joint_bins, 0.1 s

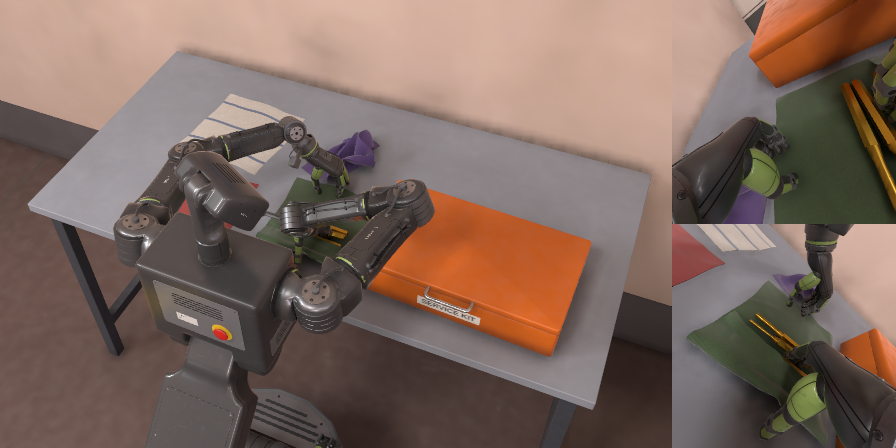R joints 98 18 -113 126 52 -80 114, 378 -17 22, -7 0 -100, 100 2 -7, 96, tips 15 -12 123, 21 106 124, 4 106 126, -12 107 121, -27 101 104. L joints 79 16 -84 56 102 -59 -36, 591 20 16, -7 3 -100, -34 94 5, 36, tips 15 -21 125, 21 -72 125, 4 -72 125, -12 -72 121, -28 -75 109. Torso joints 338. Base. Camera -780 -661 1562, 61 29 -74, 41 -91 -2

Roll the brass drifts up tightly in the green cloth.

128 129 128 130 128 127 129 255 128 128 128 128 128 128 128 129 128 128 128 128 128 128 128 128 128 128 128 128 128 128 102 128 128 128 128 128 128 128 128 128 128 128 128 128 128 128 128 128 128 128
